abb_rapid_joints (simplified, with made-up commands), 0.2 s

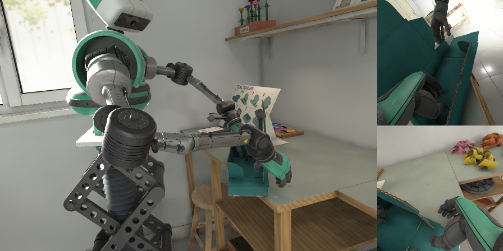R joints 21 62 -36 103 75 -41 51, 477 -211 58, -10 70 -70, 94 -17 -31, 54, tips 15 12 124, 21 81 125, 4 81 125, -12 82 122, -27 84 109. L joints 83 39 -110 97 71 -26 6, 470 29 27, 1 -3 -100, -50 87 -3, 18, tips 15 -30 124, 21 -63 126, 4 -63 125, -12 -64 122, -28 -66 109. Torso joints 287. Base. Camera 180 -1002 422, 7 97 -23, 99 -9 -9
T_ROB_R: MoveAbsJ [20.6,61.8,-35.9,102.9,74.8,-40.7,51.1], v10, fine, tool0;
T_ROB_R: g_MoveTo 54.0;
T_ROB_R: Set_thumb [14.8,12.2,124.3];
T_ROB_R: Set_index [21.0,81.2,125.3];
T_ROB_R: Set_middle [3.9,81.3,125.5];
T_ROB_R: Set_ring [-12.4,81.8,121.6];
T_ROB_R: Set_little [-27.5,84.2,109.3];
T_ROB_L: MoveAbsJ [82.5,38.6,-109.7,97.2,71.5,-25.9,6.5], v10, fine, tool0;
T_ROB_L: g_MoveTo 17.5;
T_ROB_L: Set_thumb [14.9,-30.5,124.4];
T_ROB_L: Set_index [20.6,-62.9,125.9];
T_ROB_L: Set_middle [3.8,-63.1,125.3];
T_ROB_L: Set_ring [-12.2,-63.6,122.0];
T_ROB_L: Set_little [-27.9,-65.9,109.4];
Set_torso [287.2];
Set_base [0.0,0.0,0.0];

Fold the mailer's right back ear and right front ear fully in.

T_ROB_R: MoveAbsJ [18.7,62.0,-35.9,105.3,70.2,-38.7,57.2], v50, fine, tool0;
T_ROB_R: g_MoveTo 54.2;
T_ROB_R: Set_thumb [14.9,12.5,124.3];
T_ROB_R: Set_index [20.9,81.0,125.3];
T_ROB_R: Set_middle [4.0,81.5,125.5];
T_ROB_R: Set_ring [-12.4,81.6,121.6];
T_ROB_R: Set_little [-27.5,83.8,109.3];
T_ROB_L: MoveAbsJ [81.8,38.2,-109.8,96.4,71.1,-25.3,6.3], v20, fine, tool0;
T_ROB_L: g_MoveTo 17.2;
T_ROB_L: Set_thumb [15.1,-30.7,124.5];
T_ROB_L: Set_little [-27.8,-66.2,109.4];
